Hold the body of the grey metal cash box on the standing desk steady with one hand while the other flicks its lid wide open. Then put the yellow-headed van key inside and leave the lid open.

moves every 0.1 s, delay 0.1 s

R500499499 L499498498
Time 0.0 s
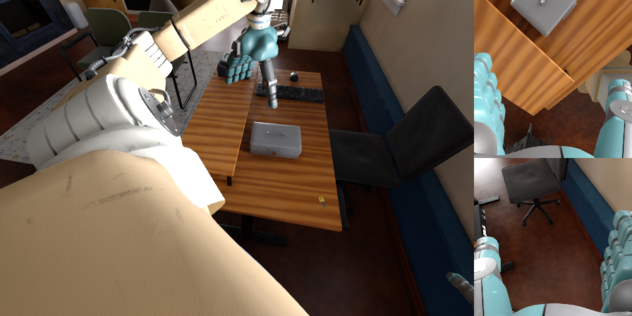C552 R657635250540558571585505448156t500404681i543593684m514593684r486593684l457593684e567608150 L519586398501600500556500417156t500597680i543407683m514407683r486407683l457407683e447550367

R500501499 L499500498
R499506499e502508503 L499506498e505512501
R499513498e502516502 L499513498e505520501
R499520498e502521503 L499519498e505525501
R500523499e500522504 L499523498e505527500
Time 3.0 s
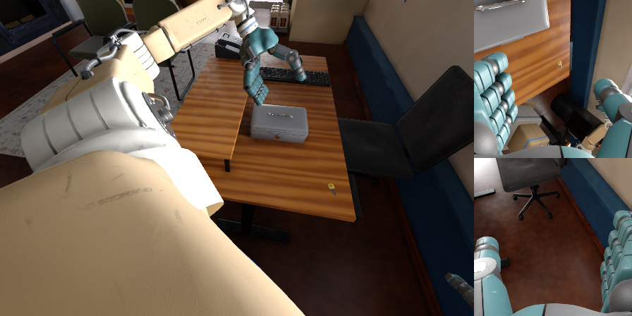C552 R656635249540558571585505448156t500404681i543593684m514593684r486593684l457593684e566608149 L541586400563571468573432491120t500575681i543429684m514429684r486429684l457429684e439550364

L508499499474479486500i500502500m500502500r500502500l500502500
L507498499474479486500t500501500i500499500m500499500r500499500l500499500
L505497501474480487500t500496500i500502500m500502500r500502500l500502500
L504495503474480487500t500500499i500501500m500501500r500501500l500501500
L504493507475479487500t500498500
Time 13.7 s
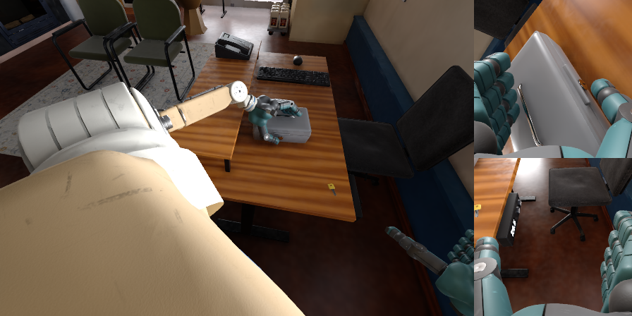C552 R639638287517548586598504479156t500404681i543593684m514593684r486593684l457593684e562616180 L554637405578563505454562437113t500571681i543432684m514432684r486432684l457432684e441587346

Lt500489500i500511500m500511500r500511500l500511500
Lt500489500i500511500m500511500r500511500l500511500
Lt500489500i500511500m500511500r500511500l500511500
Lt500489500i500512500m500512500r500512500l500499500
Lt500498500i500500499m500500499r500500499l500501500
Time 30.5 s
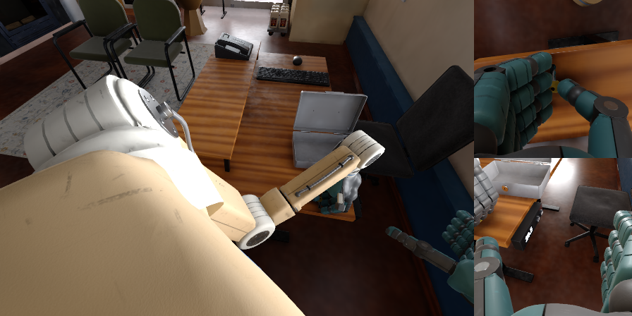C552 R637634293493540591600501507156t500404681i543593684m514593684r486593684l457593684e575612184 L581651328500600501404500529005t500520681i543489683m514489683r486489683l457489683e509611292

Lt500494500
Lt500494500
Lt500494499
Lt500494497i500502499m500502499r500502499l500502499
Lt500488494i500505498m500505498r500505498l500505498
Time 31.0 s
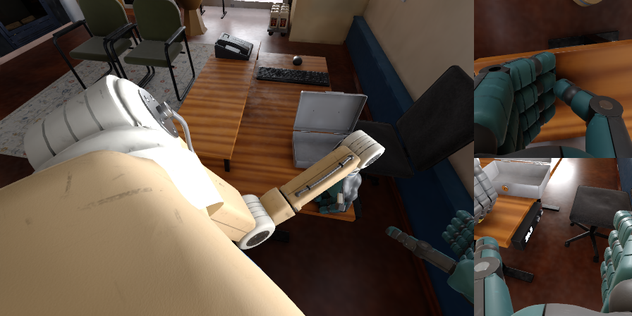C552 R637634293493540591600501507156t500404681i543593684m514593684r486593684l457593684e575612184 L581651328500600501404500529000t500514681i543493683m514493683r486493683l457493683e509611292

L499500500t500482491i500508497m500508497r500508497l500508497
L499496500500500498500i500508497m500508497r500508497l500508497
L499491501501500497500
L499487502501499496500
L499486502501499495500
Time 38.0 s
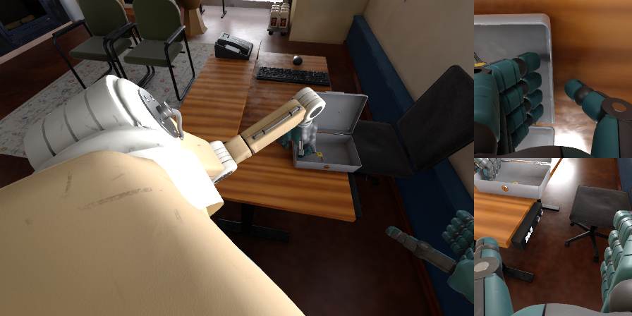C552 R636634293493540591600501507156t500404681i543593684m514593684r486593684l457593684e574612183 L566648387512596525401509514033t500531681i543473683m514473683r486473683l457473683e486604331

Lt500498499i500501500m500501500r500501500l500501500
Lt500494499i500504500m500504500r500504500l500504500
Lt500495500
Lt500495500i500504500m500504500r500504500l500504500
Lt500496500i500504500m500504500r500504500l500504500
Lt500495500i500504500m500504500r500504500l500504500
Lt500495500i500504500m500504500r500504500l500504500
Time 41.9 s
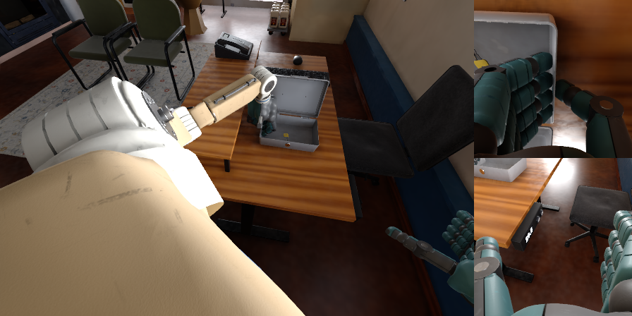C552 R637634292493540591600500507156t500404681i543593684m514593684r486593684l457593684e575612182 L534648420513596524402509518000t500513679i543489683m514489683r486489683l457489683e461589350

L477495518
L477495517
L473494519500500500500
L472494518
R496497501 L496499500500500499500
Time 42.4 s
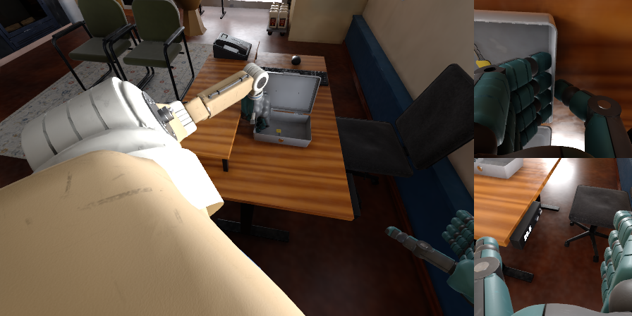C552 R635634293493540591600501508156t500404681i543593684m514593684r486593684l457593684e572612184 L527648426511596526401507515000t500510680i543487684m514487684r486487684l457487684e456586353

R496497501 L496500499499501499500
hold
R502499497 L494500501
L494499501
R501498498 L496499500
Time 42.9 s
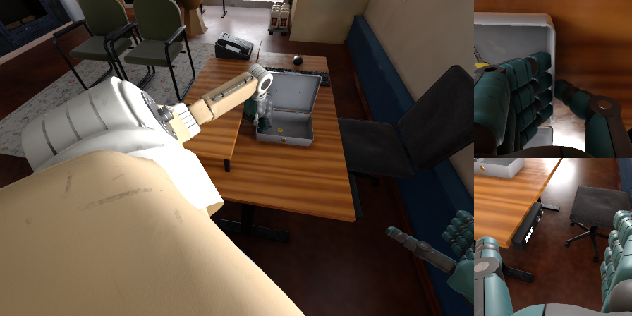C552 R636634292493540591600501507156t500404681i543593684m514593684r486593684l457593684e574612183 L530648425510596527401506515000t500512680i543488684m514488684r486488684l457488684e460587352

R500499499 L497499500
hold
L498499499
R499498500
L499499498t500485492i500508497m500508497r500508497l500508497
L499498498499501502500t500493497i500504499m500504499r500504499l500504499
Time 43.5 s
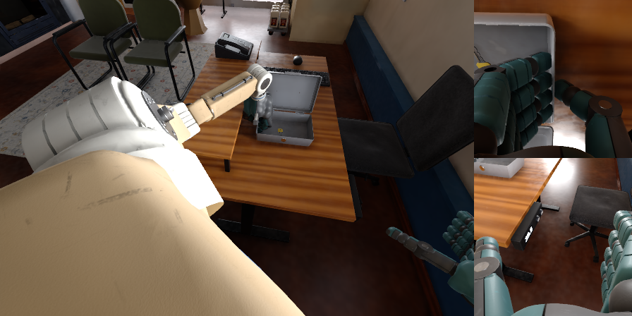C552 R637634292493540591600501507156t500404681i543593684m514593684r486593684l457593684e575612183 L531648425511596527401507516000t500512680i543488684m514488684r486488684l457488684e461587352

L499498498500501508500t500500501i500499500m500499500r500499500l500499500
R500499498 L500497498501501513500t500501500i500499500m500499500r500499500l500499500
L501496497502501515500t500501500i500498500m500498500r500498500l500498500
L502495497503501515500t500502499i500499499m500499499r500499499l500499499
L501494498503501515500t500502499i500498499m500498499r500498499l500498499
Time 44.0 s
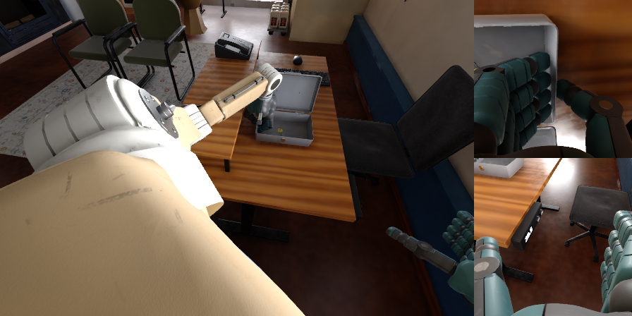C552 R637634292493540591600501507156t500404681i543593684m514593684r486593684l457593684e575612182 L531648425493596529402488516004t500515681i543485684m514485684r486485684l457485684e474589350

L501488498502500511500t500508499i500494499m500496499r500496499l500496499
L501479498t500508500
L502473496501501499500t500507500i500495500
L503470495501501497500t500503500i500498500
L503467493502500495500i500499500
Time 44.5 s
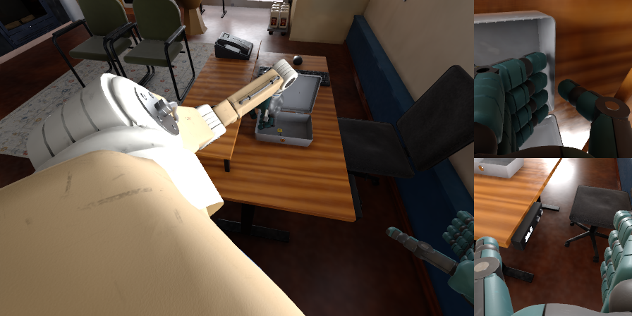C552 R637634292493540591600500507156t500404681i543593684m514593684r486593684l457593684e574612182 L531640424482593532404476516015t500522680i543481683m514481683r486481683l457481683e478589351

L505464489502500492500i500500501
L504462484503500490500i500500501
L503460480504501488500i500500501
L500460476504501487500i500500501
L496461472503501486500i500500501
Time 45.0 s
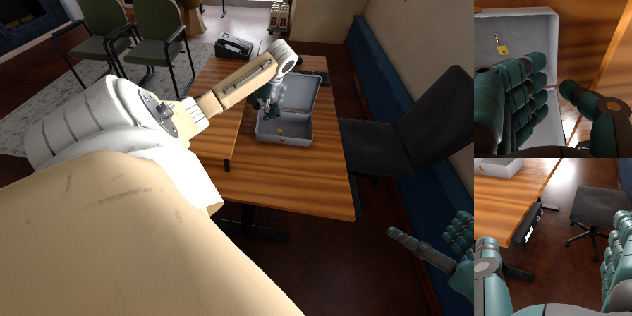C552 R637634292493540591600501507156t500404681i543593684m514593684r486593684l457593684e575612182 L534621417497593537402491516016t500523680i543481683m514481683r486481683l457481683e465584354

L493463470503501486500i500500501
L491464468503501486500i500500501
L494474474502501489500i500500501
L497488487i500500501
L500497497i500500501
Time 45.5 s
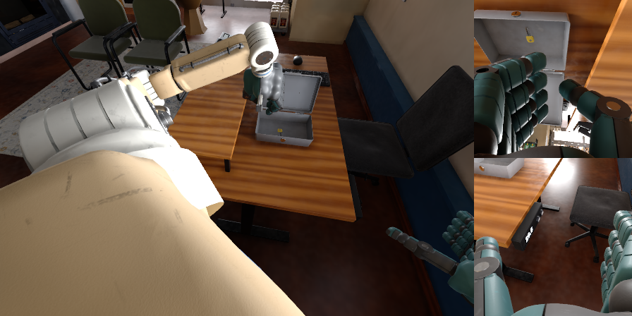C552 R637634292493540591600500508156t500404681i543593684m514593684r486593684l457593684e576612183 L531603403520588544403513518016t500523680i543481683m514481683r486481683l457481683e439566358

Li500500501
Lt500501500i500499500m500499500r500499500l500499500
Lt500506500i500493500m500493500r500493500l500493500
Lt500512500i500488500m500488500r500488500l500488500
Lt500517500i500484500m500484500r500484500l500484500
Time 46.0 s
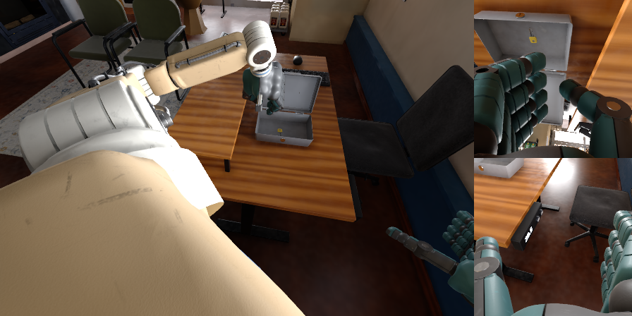C552 R637634292493540591600501507156t500404681i543593684m514593684r486593684l457593684e575612182 L531603402521588543403514518022t500525680i543477683m514477683r486477683l457477683e437564359

Lt500515500i500486500m500486500r500486500l500486500
hold
Li500496500m500496500r500496500l500496500
hold
hold
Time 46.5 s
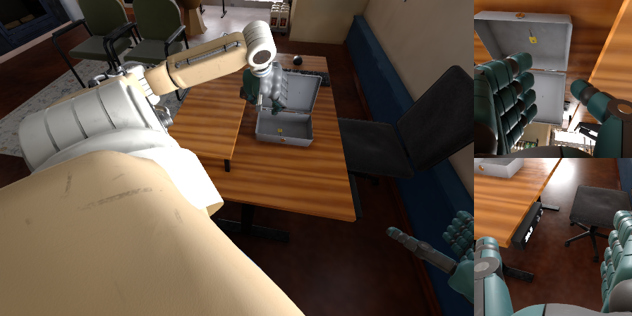C552 R637634292493540591600501507156t500404681i543593684m514593684r486593684l457593684e575612182 L531603402521588543403514518053t500540680i543462684m514462684r486462684l457462684e438564359

hold
hold
hold
hold
hold
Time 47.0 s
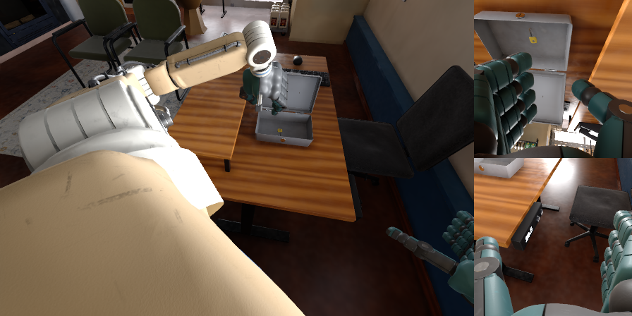C552 R637634292493540591600500507156t500404681i543593684m514593684r486593684l457593684e575612182 L531603402521588543403514518054t500542680i543462684m514462684r486462684l457462684e438564359

hold
hold
hold
hold
hold
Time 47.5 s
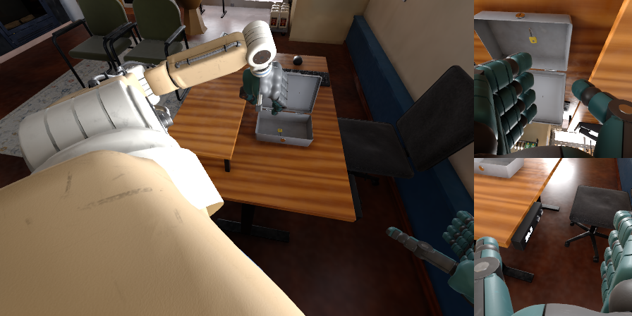C552 R637634292493540591600500507156t500404681i543593684m514593684r486593684l457593684e575612182 L531603402521588543403514518054t500542680i543462684m514462684r486462684l457462684e438564359

done
